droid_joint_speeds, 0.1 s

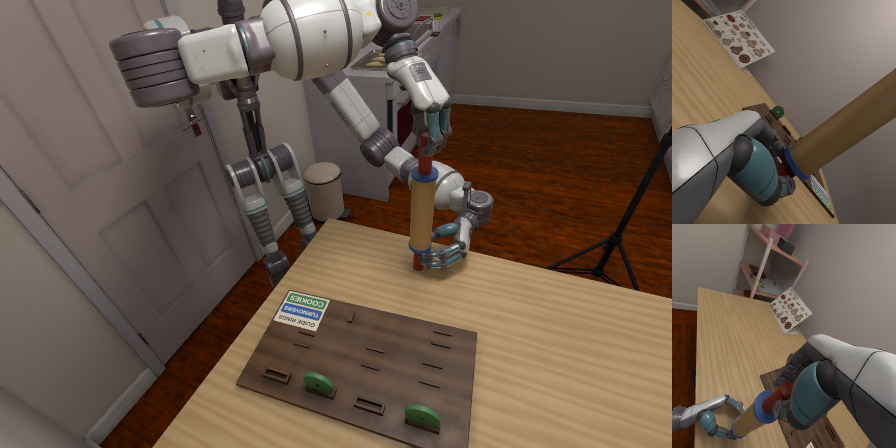R joints 113 15 -92 95 66 -91 95, 701 128 399, -1 3 -100, 97 -25 -2, 21, tips 22 37 153, 33 78 155, 8 78 154. L joints 35 19 -7 65 105 -76 -4, 701 137 69, -37 -92 -11, -93 37 0, 23, tips 22 -36 153, 30 -80 155, 6 -80 155. Torso joints 553. Base. Camera 1195 -381 773, -68 36 -64, 55 83 -11

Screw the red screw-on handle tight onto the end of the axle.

[0.31, -0.53, -0.48, -0.67, 0.82, -0.66, 1.69, 0.95, 0.000, 0.000, 0.000, 0.000, 0.000, 0.000, 0.000, 0.000, 0.000, -0.02, 0.00, 0.00, 0.00, 0.00, 0.00, -0.01, 0.93, 0.000, 0.000, 0.000, 0.000, 0.000, 0.000, 0.000, 0.000, 0.000, 0.004, 0.000, 0.000, 0.00]
